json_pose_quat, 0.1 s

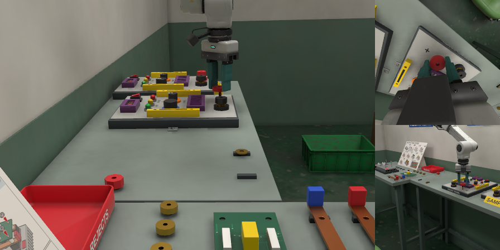R 613 -285 71, 0 0 -100, -65 76 0, 38. Base. Camera 734 823 310, -3 -95 -30, -100 3 -3
{"arm": {"position": [0.613, -0.285, 0.071], "rotation": [0.001, 0.349, -0.937, -0.001], "gripper": 0.038}, "base": [0.000, 0.000, 0.000]}

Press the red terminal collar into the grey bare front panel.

{"arm": {"position": [0.613, -0.285, 0.064], "gripper": 0.032}}
